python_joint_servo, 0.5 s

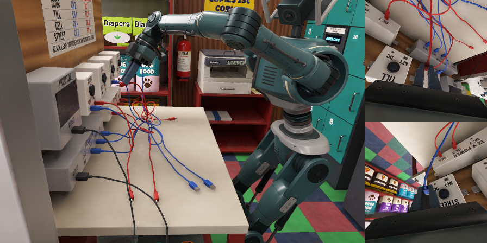R joints 120 35 -116 79 -96 72 -114, 641 -263 251, 53 -21 -82, 37 93 0, 14. L joints 117 15 -111 71 -95 80 -100, 636 127 253, 51 25 -82, -44 90 0, 11. Torso joints 400. Base. Camera 516 964 456, -8 -92 -38, -100 7 4
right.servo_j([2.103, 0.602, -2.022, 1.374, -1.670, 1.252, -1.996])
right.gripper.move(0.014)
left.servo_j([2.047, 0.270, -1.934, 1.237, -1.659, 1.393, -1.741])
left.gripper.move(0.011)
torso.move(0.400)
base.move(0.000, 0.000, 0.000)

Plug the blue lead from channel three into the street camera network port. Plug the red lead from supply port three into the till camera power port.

right.servo_j([2.057, 0.676, -1.941, 1.379, -1.587, 1.124, -2.393])
right.gripper.move(0.000)
left.servo_j([1.982, 0.283, -1.834, 1.201, -1.627, 1.196, -2.188])
left.gripper.move(0.000)
